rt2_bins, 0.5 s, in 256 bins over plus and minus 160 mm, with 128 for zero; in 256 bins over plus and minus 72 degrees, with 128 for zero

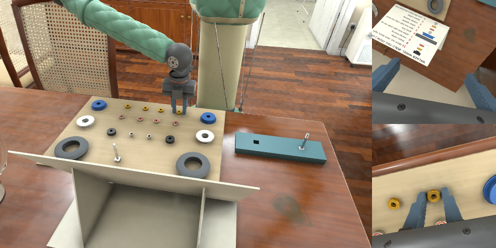R 669 -195 23, 0 0 -100, 10 99 0, 27. L 934 74 512, 30 -33 -90, 5 94 -33, 110. Camera 1414 -126 578, -77 -5 -64, -7 100 1

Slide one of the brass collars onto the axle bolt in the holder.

0 132 138 144 128 128 128 224 128 128 128 128 128 128 0
